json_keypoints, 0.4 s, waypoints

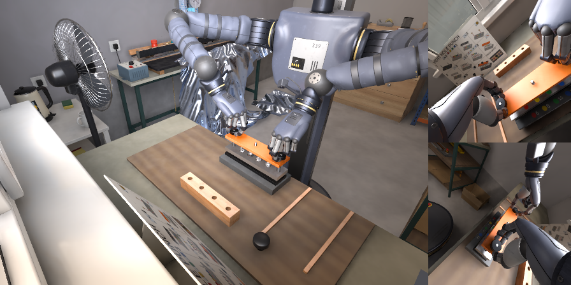R 446 -101 136, 0 -1 -100, 3 100 -1, 21, tips 14 29 124, 24 66 125, 6 64 124, -10 40 59, -21 40 54. L 478 82 135, 0 1 -100, -97 24 0, 21, tips 16 -29 124, 24 -64 125, 6 -66 125, -10 -40 60, -21 -40 54. Base. Camera 1083 281 596, -67 -48 -57, -58 81 -1
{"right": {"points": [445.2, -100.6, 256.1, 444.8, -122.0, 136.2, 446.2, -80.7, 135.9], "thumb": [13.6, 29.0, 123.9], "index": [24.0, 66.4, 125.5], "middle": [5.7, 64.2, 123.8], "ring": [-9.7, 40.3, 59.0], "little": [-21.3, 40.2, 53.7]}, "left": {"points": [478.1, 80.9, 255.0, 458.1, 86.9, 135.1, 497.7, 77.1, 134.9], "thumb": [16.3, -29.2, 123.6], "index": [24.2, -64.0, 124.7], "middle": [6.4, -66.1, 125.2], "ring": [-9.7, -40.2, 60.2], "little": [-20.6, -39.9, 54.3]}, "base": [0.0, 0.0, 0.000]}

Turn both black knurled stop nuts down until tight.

{"right": {"points": [444.2, -100.6, 255.9, 437.7, -112.8, 136.0, 450.6, -89.6, 135.8], "thumb": [18.5, 42.9, 119.9], "index": [22.9, 57.3, 123.4], "middle": [5.7, 61.1, 123.1], "ring": [-9.8, 41.4, 56.7], "little": [-21.4, 41.4, 51.0]}, "left": {"points": [478.1, 82.6, 255.1, 467.5, 91.7, 135.2, 487.2, 74.3, 135.0], "thumb": [14.9, -41.9, 119.8], "index": [22.2, -58.0, 122.8], "middle": [5.8, -56.3, 121.4], "ring": [-10.6, -41.8, 56.4], "little": [-21.0, -40.9, 50.9]}, "base": [0.1, 0.0, 0.000]}
